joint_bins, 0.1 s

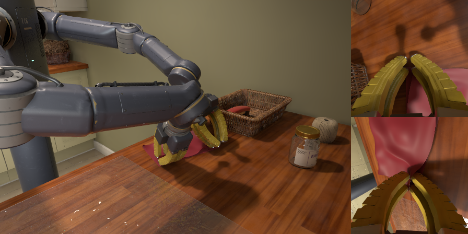R joints 64 62 -77 93 136 -93 30, 516 -359 11, -19 46 -87, 33 -80 -50, 1. L joints 84 -21 -111 46 -112 51 -5, 694 -326 23, 39 -37 -84, -88 -43 -22, 7. Camera 458 -991 397, 14 92 -38, 99 -15 -1

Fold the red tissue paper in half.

128 128 128 128 128 128 128 0 127 128 128 127 128 128 128 17
